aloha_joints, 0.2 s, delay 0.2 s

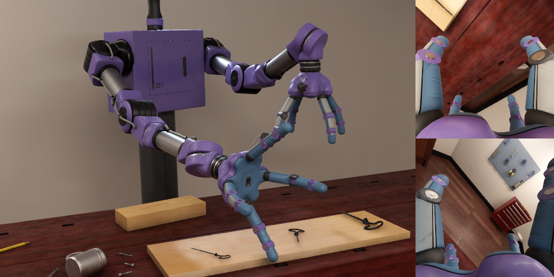R joints 58 13 27 70 -10 32, 1013 -447 167, 99 -7 -15, -7 -100 0, 195, tips 0 -110 179, 146 0 158, 0 109 179, -143 0 161. L joints 70 -21 42 54 -150 148, 739 8 213, 0 0 -100, -36 -93 0, 195, tips 0 110 179, 110 0 179, 0 -110 179, -110 0 179. Camera 1701 -1287 490, -73 67 -18, 68 73 -3
[1.230, -0.371, 0.731, 0.939, -2.611, 2.578, 1.00, 0.000, 0.110, 0.179, 0.110, 0.000, 0.179, 0.000, -0.110, 0.179, -0.110, 0.000, 0.179, 1.008, 0.232, 0.473, 1.217, -0.179, 0.556, 1.00, 0.000, -0.110, 0.179, 0.146, 0.000, 0.158, 0.000, 0.109, 0.179, -0.143, 0.000, 0.161]

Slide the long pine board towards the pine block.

[1.230, -0.371, 0.730, 0.939, -2.610, 2.577, 1.00, 0.000, 0.110, 0.179, 0.110, 0.000, 0.179, 0.000, -0.110, 0.179, -0.110, 0.000, 0.179, 1.027, 0.231, 0.408, 1.504, -0.168, 0.255, 1.00, 0.000, -0.109, 0.179, 0.145, 0.000, 0.158, 0.000, 0.109, 0.179, -0.147, 0.000, 0.156]
